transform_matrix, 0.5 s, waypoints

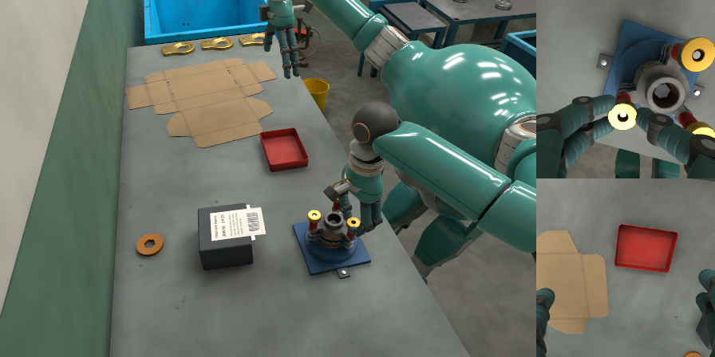R 400 -259 271, 0 0 -100, 0 100 0, 126, tips 0 -75 146, 12 74 147, -12 74 147. L 430 167 122, 1 1 -100, 9 -100 -1, 16, tips 0 16 145, 12 -17 146, -12 -17 146. Base. Camera 772 549 715, -27 -66 -70, -92 40 -1
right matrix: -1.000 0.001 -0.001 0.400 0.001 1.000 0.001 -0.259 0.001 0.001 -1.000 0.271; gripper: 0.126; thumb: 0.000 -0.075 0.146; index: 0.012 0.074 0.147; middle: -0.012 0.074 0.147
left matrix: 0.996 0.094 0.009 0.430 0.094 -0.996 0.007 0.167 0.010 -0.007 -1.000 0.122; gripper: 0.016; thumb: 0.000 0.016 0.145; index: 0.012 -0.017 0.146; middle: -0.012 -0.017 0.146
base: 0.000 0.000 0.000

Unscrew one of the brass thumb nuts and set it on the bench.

right matrix: -1.000 0.001 0.000 0.400 0.001 1.000 0.000 -0.259 0.000 0.000 -1.000 0.272
left matrix: 0.288 0.958 0.011 0.430 0.958 -0.288 0.012 0.170 0.015 0.007 -1.000 0.123; gripper: 0.001; thumb: 0.000 -0.004 0.135; index: 0.012 0.000 0.139; middle: -0.012 0.000 0.139
